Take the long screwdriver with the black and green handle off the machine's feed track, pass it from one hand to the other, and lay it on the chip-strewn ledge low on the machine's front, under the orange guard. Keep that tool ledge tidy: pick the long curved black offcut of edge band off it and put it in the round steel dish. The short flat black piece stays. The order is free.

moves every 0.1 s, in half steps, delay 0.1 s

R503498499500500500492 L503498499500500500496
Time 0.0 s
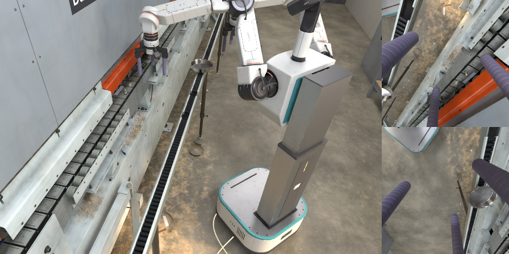C540 R565669623500600500417500445116e659606654 L461674559500600500417500445116e557591567

R512504512501498503500 L500502516502492501500
R523510532503496506479 L494508541504478500490
R536518556503492511500 L492516569507462500500
R547524574504490514487 L488522588512452500494e482526534
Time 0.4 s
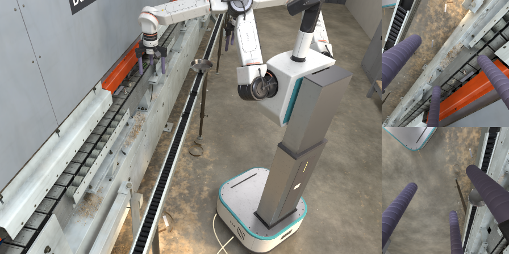C540 R568671627497600501418498443094e662607656 L459675565500600502424502435106e557592569

R552528582504490516500 L483524599513446501500e483530536
R552528582506488517486 L480526600513444501494e484530535
R551526579507488516500 L481526598513444501500e484530535
R549526578507490516493 L480526597513444501494e488532537
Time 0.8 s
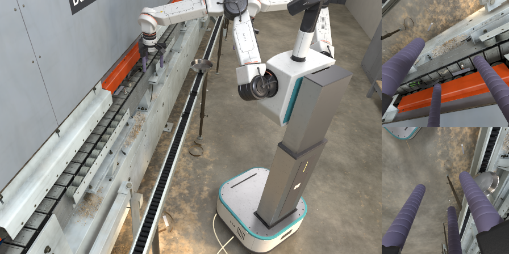C540 R579677645484599504424490436067e682615664 L455681587498599511456509411094e554598576

R543522569506490513500 L479526599513444501500e488534537
R535518555506492510500 L479526602513444501494e490538536
R520510533503496506500 L477526598513444501500e492540537
R508502510 L477526598516444500495e492542537
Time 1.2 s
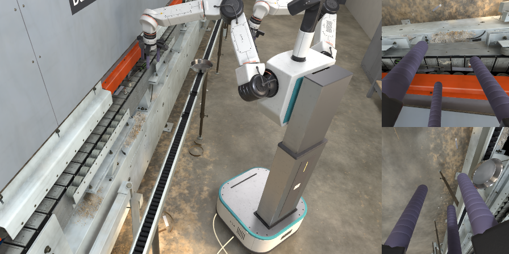C540 R587682660474596506430486430060e700625667 L451688609492598517497517402082e552605584

L476526595516444500500e492544537
R500498496 L476528592513446501494e491548539
L476528592512448503500e489550538
L478528592513448501496e487554534
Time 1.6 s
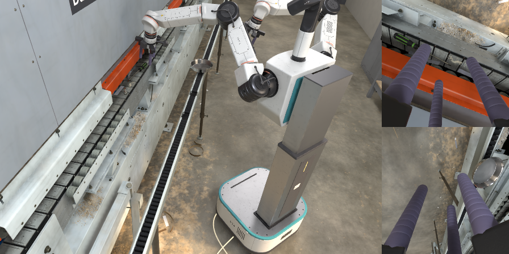C540 R588682660474596506430486430060e702626667 L445694631484596522537526411070e551614592

L480528588512450500500
L479530583511454502496
L479532578511456502500
L480534577511458502496
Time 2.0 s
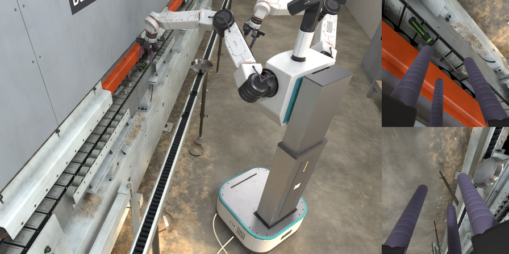C540 R588683660474596506430486430060e702626667 L441701650476595521567532433062e548625599

R501498498 L481534575511458502500e471572522
L481536572511460502497e465578516
L483534564508464502500
L485526554508470502500
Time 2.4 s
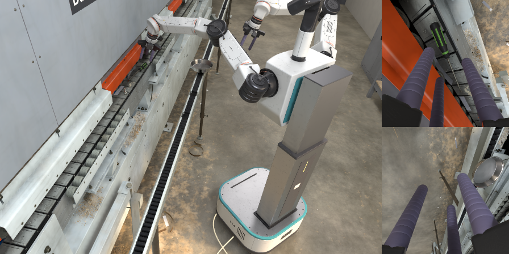C540 R588683660474596506430486430060e702626667 L437710667470593519584536459055e542640603

L491514534506482501500
L497504510503492502500
hold
hold
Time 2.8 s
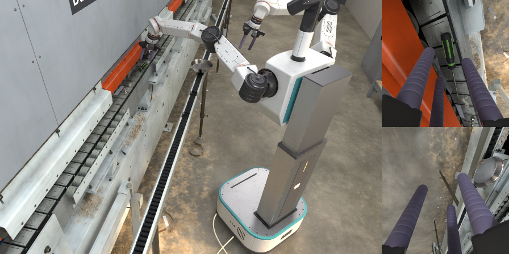C540 R588683660474596506430486430060e702626667 L435713674467593518588537471055e536648603

hold
hold
L500500496
R500498496 L501498494
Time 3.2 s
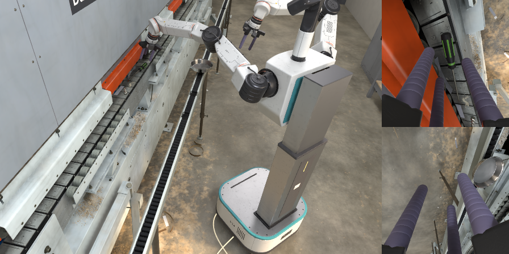C540 R588683660474596506430486430060e702626667 L435713674466592518588538471055e536648603

L502496492
L503496495
hold
hold
L494520499500502500497
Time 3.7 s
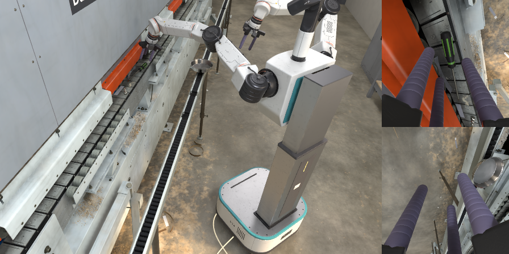C540 R588682660474596506430486430060e702626667 L436713673466592518588538471055e537648603

L486540501500502500495
L480552502500502500500
L479550504
L485542503
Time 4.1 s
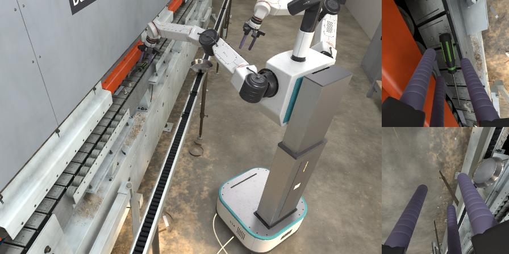C540 R588682660474596506430486430060e702626667 L433720674467592518588538470050e532653602

L492528502
L496518500502502501500
L497514498
R501498498 L501508498
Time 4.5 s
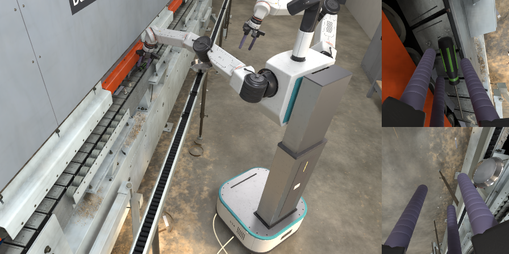C540 R588682660474596506430486430060e702626667 L429728675467592519587538469050e526661599

hold
hold
hold
L503496495500500500477
hold
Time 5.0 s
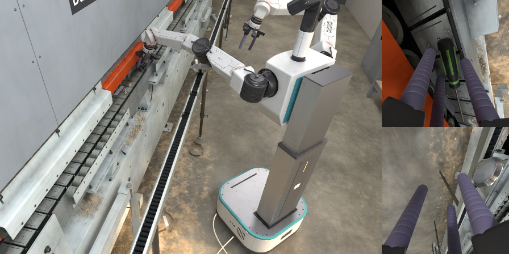C540 R588682660474596506430486430060e702626667 L429729676467592519587538469050e525662598

hold
hold
hold
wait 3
L506498494
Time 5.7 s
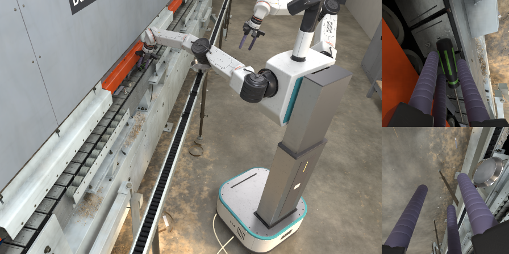C540 R588682660474596506430486430060e702626667 L429729676467592519587538469037e524662598

hold
hold
L515480490
L525460485
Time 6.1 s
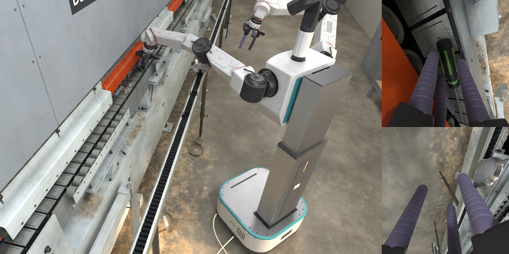C540 R588682660474596506430486430060e702626667 L429729676467592519587538469037e525662598

L535446484501500498500
L545448478499498495500e545460518
L562462467495498488500
L578478458494496483500
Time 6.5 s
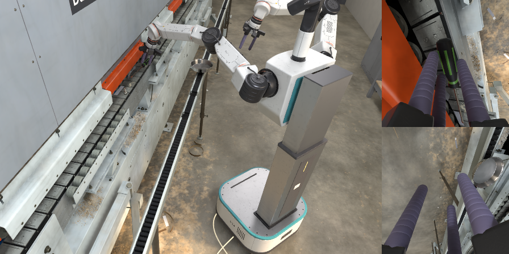C540 R588682660474596506430486430060e702626667 L437719672469593519588536469037e536650603

L590490451493496477500
L594494447492496474500
L595496445491496472500e525440485
L597496446491494472500e513428470
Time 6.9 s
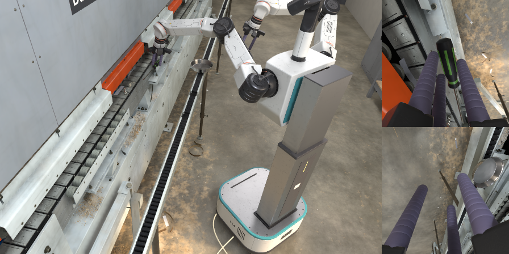C540 R588682660474596506430486430060e702626667 L456717661484598514594519471037e550637605

L595496445493494473500e504426463
L597496446493496473500e496430456
L596494448491496472500e487434451
L596494448491496472500e480438447
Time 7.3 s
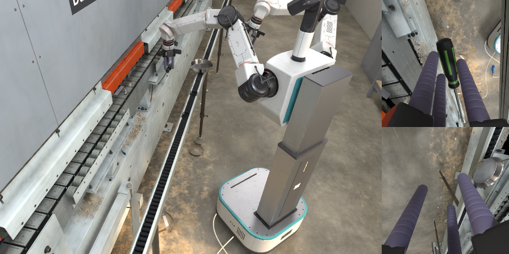C540 R588682660474596506430486430060e702626667 L477717650503600508597500474037e555620597

L596494448493496473500e485448451
L595494449493496473500
L595494449493496473500
L591498452492496474500
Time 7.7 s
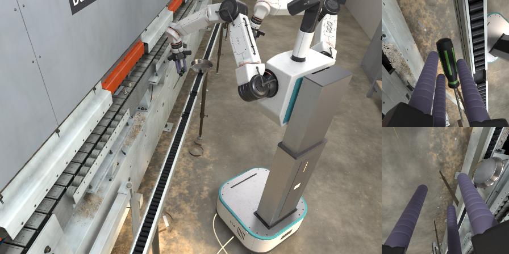C540 R588682660474596506430486430060e702626667 L498716639522598503595480478037e555607587

L581510457494496478500
L567522465494496483500
L548536477497498489500e481502496
L532546489e474508501
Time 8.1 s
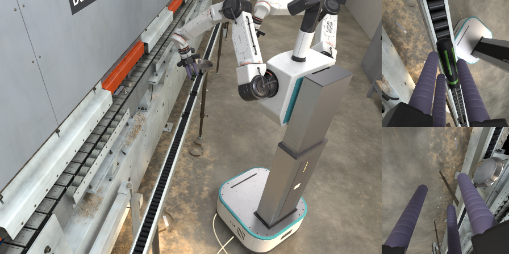C540 R588682660474596506430486430060e702626667 L515720630535594500592466481037e557602583

L517542494
L510530494
L505520496500500500500
L501516498
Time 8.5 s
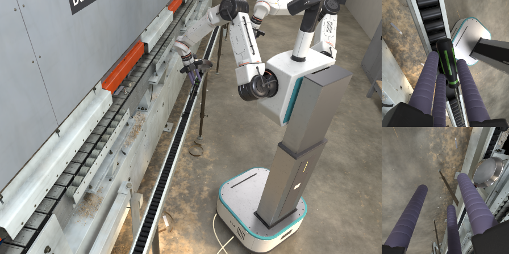C540 R588683660474596506430486430060e702626667 L518728629536593500592464481037e554604583

hold
hold
hold
hold
hold
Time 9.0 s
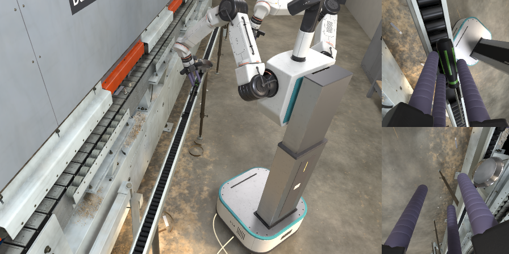C540 R588682660474596506430486430060e702626667 L518730629536593500592464481037e553605584

hold
L498498499
L497498501
hold
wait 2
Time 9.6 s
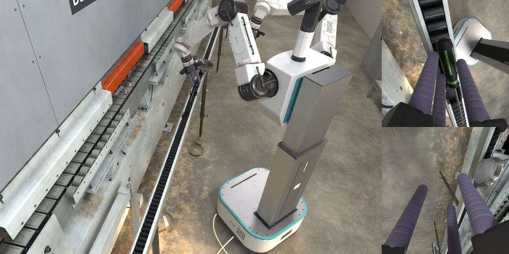C540 R588682660474596506430486430060e702626667 L518730630536593500592464481037e553605584

L502498497500500500511
hold
hold
hold
hold
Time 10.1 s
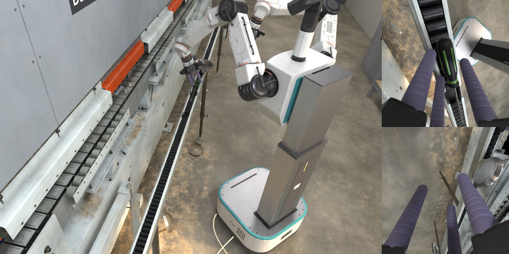C540 R588682660474596506430486430060e702626667 L518730630536593500592464481048e553605584

hold
R490502494 L497490498
R468510483501498503500 L489470498
R442520473502496504500 L480454491
R419526464501496505500 L474448473499502497500
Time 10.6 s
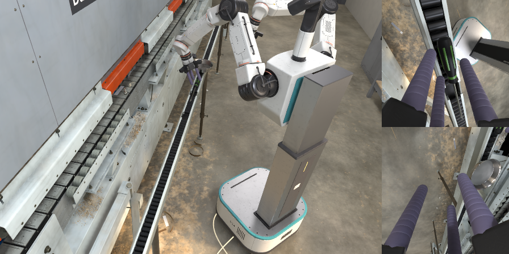C540 R583684658473596506431485430060e699625668 L516726630536593500592465481048e553604583

R406530458503496506500 L470452452499504495497
R404532457503496506500 L470462429497506494500
R406532458502496508500 L470470413497506494500e481486470
R408532459502494508500 L471474408495506492500
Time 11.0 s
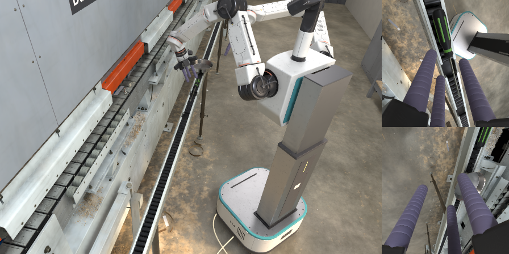C540 R563691650470595507433484427060e680624670 L510717618539592497590461479045e551599576

R411534459502494508500 L473474408494508494496
R415534459502496508500 L473474408494510494500
R419534459 L473474408495510492500
R427534459501498505500 L473474408495508492500
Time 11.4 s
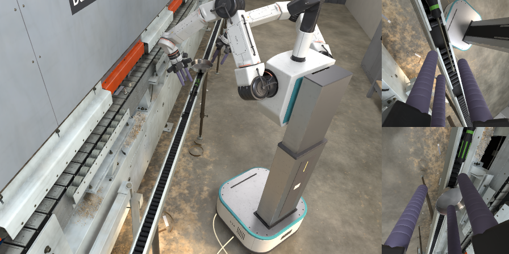C540 R543699641465594507436482425060e660626669 L503711598543590492586456475041e547595568

R434538459501498505497 L472474407495508492496
R442538456 L473474408494508494500
R452538460501500503496 L474474410494508494500
R460534465 L476474411494508494500
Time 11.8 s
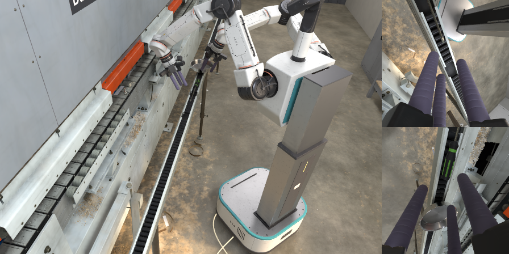C540 R529708632464593508438482424056e643630665 L496706577548587487582451471037e542593559

R470524475 L478476420494508494497
R488510488 L482480436496506495500
R501500498 L489486459498504496500
L499492483
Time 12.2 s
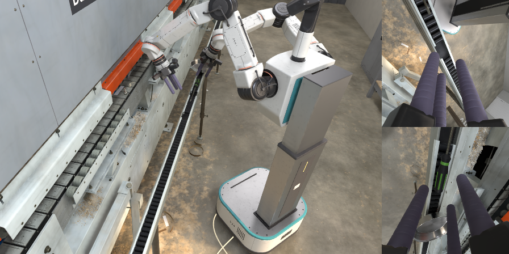C540 R523713628463593508437482424056e635632662 L491702561551584482579446469034e538592553

hold
hold
hold
hold
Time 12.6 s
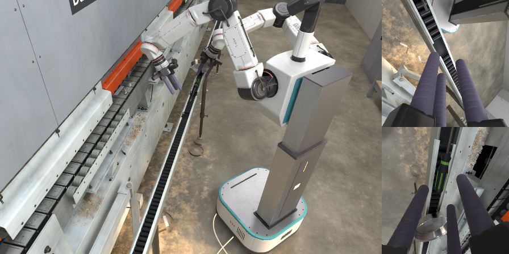C540 R523713628463593508438481424056e635633662 L491701560551584482578446469034e538592552

hold
R505496499 L504498500
R507496500 L506498501
hold
hold
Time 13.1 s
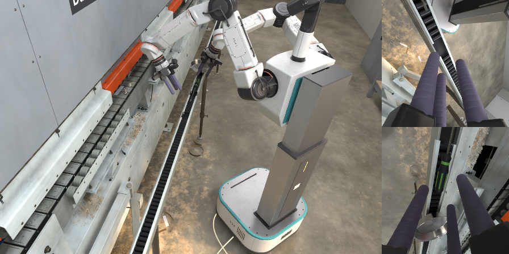C540 R524713628463593508438481424056e635632662 L491702561551584482578446469034e538592552

hold
R493520500500500500497
R486542501500500500495
R481552500
R480550502
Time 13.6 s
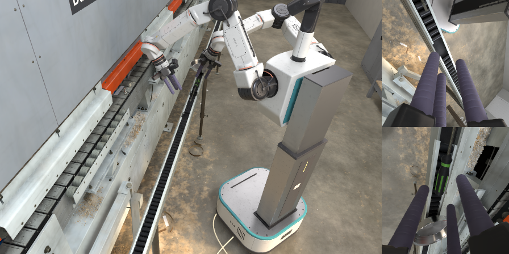C540 R522717628464593508437482424051e633635662 L491701561551584482578446469034e538592552

R486542501
R490530501
R495520501
R497516501
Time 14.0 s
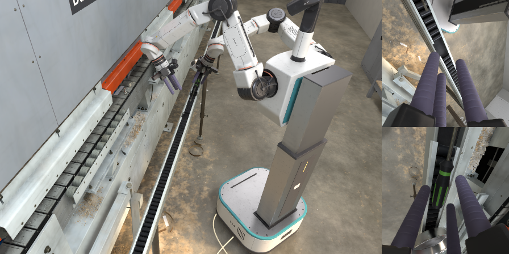C540 R518727629463593508437482424051e628640662 L491702561551584482578446469034e538592552

R499508502
hold
hold
R502498501500502500477
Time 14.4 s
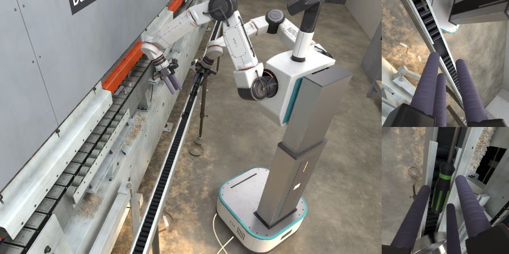C540 R517729629463593508438482424051e627642662 L491701561551584482578446469034e538592552

hold
hold
hold
hold
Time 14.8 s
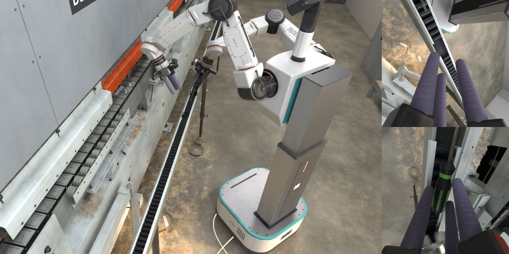C540 R517729629464593508437482425037e627642661 L491702561551584482578446469034e538592552

hold
R512476495
R521452496501500505500
R523434497507506520500
R522428499511512532500 L506496501
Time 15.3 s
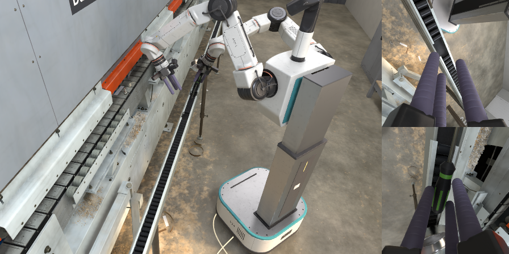C540 R519723629460591509437480425037e630639662 L491702561551584482578446469034e538592552

R517436499514516539500 L510494518498502499500
R513448498513516540500e533480508 L515492534
R509454501513514540500 L519490551498504499500
R510454503513514540500 L525486564498504496500
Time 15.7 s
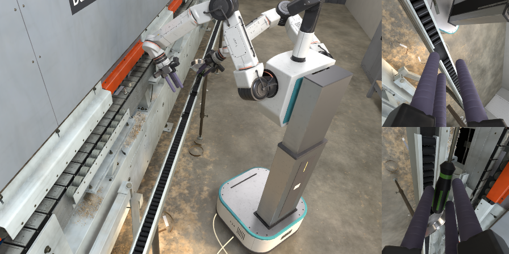C540 R522710628438575524436469430037e639631664 L493701566551584480577445468034e539592554

R512454500513514540500e505468484 L530482576498504496500
R510454499513514538500e495462476 L533482582498504496500
R509460496511512532500e491474481 L533482585499506495500
R506478497505506519500e493492491 L532482587499506495500
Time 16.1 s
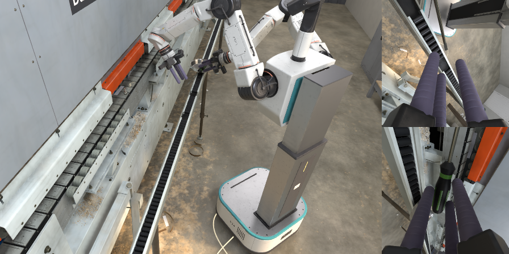C540 R524700629423551537440458432037e641624661 L499697583553582476574442467034e542593561

Re498502499 L531484581499504495500
L528486567498502496500
L522488545499502497500
L513492522
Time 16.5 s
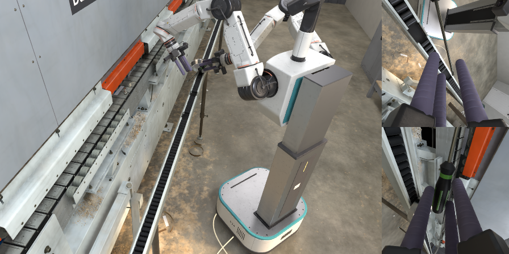C540 R524699629421547539441455433037e641623660 L505694599554579472571439465034e543597568

L505496503501500498500
hold
hold
hold
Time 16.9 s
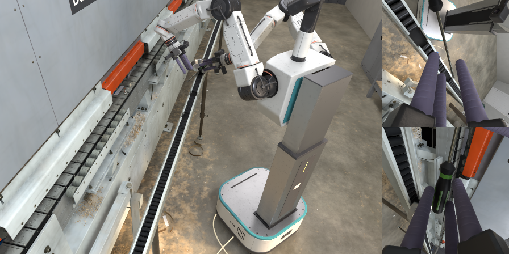C540 R524699628421547539441456433037e641623660 L506694601555579473571438465034e543597568

hold
R503500502
hold
hold
L514516492
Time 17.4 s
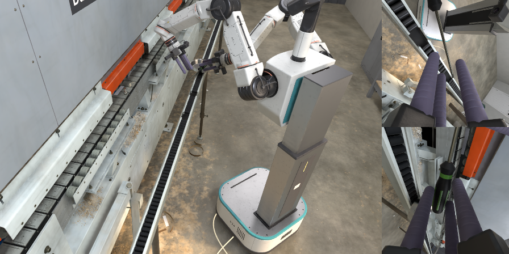C540 R524700629421547539441456433037e641623660 L506694601555579473571438465034e543597568

L526534487
L528536489
L524530491
L518522492
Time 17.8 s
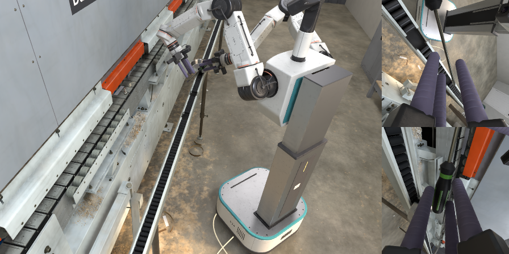C540 R524699629421547539441455433037e641623660 L509700599555579473570438465034e544597570

L516516493
hold
hold
L503498499
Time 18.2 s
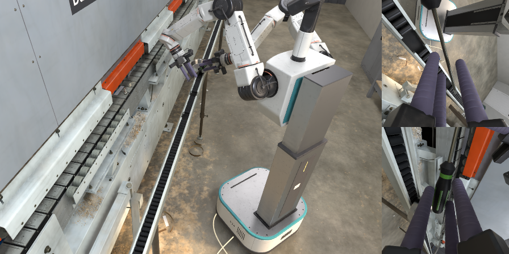C540 R524699629421547539441455433037e641623660 L512704598555579473570438465034e545597570

L503498499500500500466
hold
hold
hold
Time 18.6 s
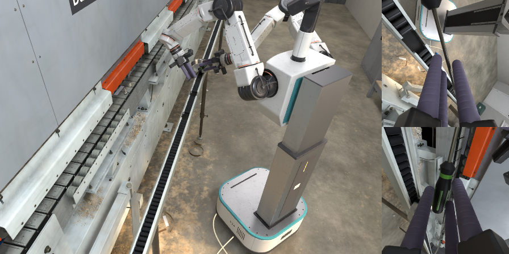C540 R524700629421547539441456433037e641623660 L512704598555579473570438465012e545597570

hold
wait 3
R504496500500500500519
hold
hold
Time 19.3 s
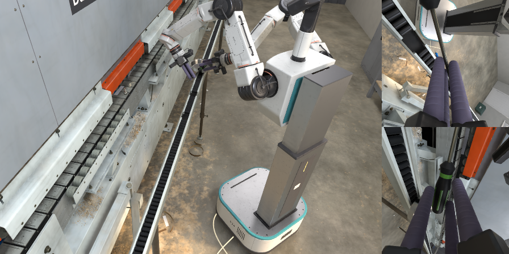C540 R524699629421547539441456433040e641623660 L512704598555579473570438465011e545597570

R504498498
hold
hold
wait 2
R515492495
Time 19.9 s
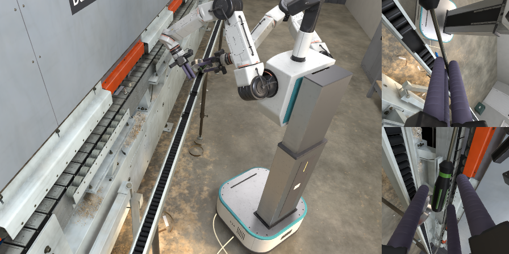C540 R525699629421547539441456433056e641623660 L512704598555579472571438465011e545597571

R535480484
R557472487499502497500
R576472505497506494500
R585478534493510491500e584488524 L504496486501498503500
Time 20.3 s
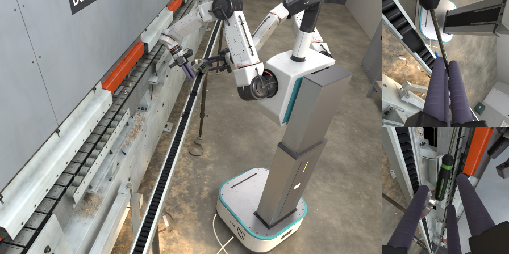C540 R533695627422549539439456434056e645619660 L512704598555579472570438465011e545597571

R585488557488512488500 L505496464501496505500
R583496572488514486500 L504496438500494507500
R585498576489514484500 L504494414502492508500e528472472
R585496573487514483500 L505492401502490508500
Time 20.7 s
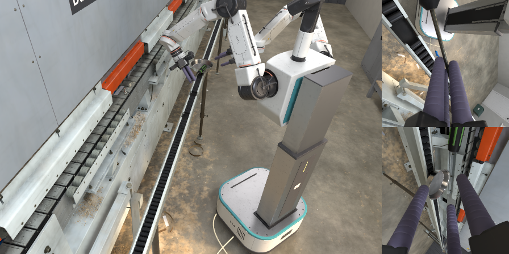C540 R551693640430558542430457443056e666617665 L512704588553581475574441468011e548594567

R583496575487514483500e606520514 L506492396501488510500
R583496575489514484500e601524506 L504494398501490510500
R582498577489514484500e596522499 L503494400501490510500
R582498577487516483500e589522495 L503494397500490512500e532486484
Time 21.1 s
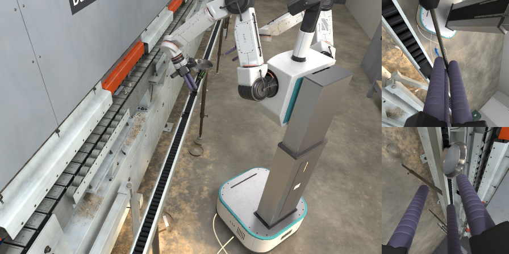C540 R570693656442570542420461454056e690621667 L513703566549585481581447473011e555587558

R583496575487516483500e582524491 L503494397500490512500e537492501
R585498576488514481500e574524488 L504494398501490510500e533498510
R585496576490514482500e566524486 L507492397501490510500e526500511
R583496575489516484500 L507492397500490512500e522502513
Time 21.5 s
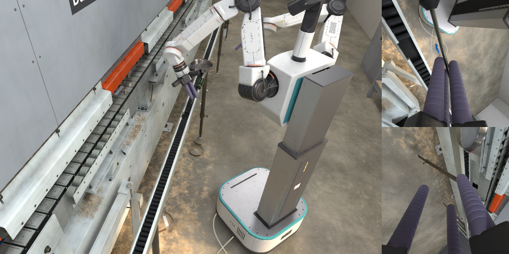C540 R588692672455580540412467466056e710626665 L514702543544589486587454480011e562585556

R582496574489516484500 L507492397500488512500e514502511
R573496564489514484500 L507490397498488511500e506504513
R558496551492510486500 L510490397498488511500e494512529
R538496534496508491500 L510492397500488512500e484514530
